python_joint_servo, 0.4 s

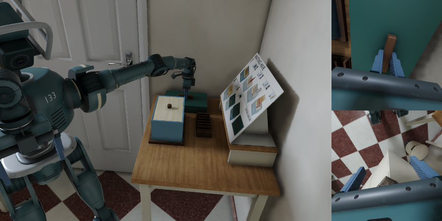R joints 124 27 -88 106 -56 98 -98, 347 -63 344, 0 0 -100, 0 100 0, 110. L joints 136 83 96 30 40 72 117, 8 823 66, 0 0 -100, -65 76 0, 18. Torso joints 364. Base. Camera 844 -97 762, -62 56 -54, 66 75 1
right.servo_j([2.158, 0.475, -1.530, 1.842, -0.979, 1.715, -1.718])
right.gripper.move(0.110)
left.servo_j([2.380, 1.441, 1.669, 0.525, 0.702, 1.257, 2.043])
left.gripper.move(0.018)
torso.move(0.364)
base.move(0.000, 0.000, 0.000)

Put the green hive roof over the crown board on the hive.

right.servo_j([2.157, 0.478, -1.530, 1.843, -0.980, 1.715, -1.719])
left.servo_j([2.396, 1.376, 1.517, 0.571, 0.830, 1.319, 2.002])
left.gripper.move(0.000)
